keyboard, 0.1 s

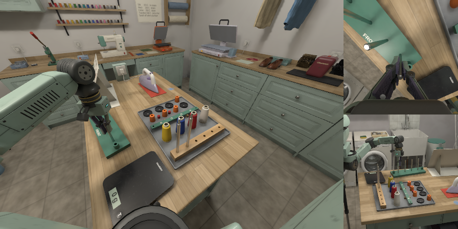R -281 366 344, 0 100 0, 100 0 -1, 7. Base. Head -24 40. Camera 1357, 0 64 77, 100 0 0

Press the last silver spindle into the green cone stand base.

> z18
